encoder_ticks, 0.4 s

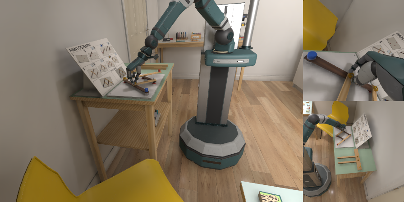R joints 53 38 97 4 1, 458 -501 852, 4 -4 -100, 60 -80 6, 0, tips 2 39 123, 21 56 125, 6 44 71. Torso joints 556. Base. Camera 1284 -164 1174, -85 -25 -46, -25 97 -7
2650,2486,3157,2089,2055,0,2,39,123,21,56,125,6,44,71,556,0,0,2048

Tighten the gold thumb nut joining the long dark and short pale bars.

2651,2485,3158,2088,2056,0,12,33,123,15,61,125,6,44,70,556,0,0,2048
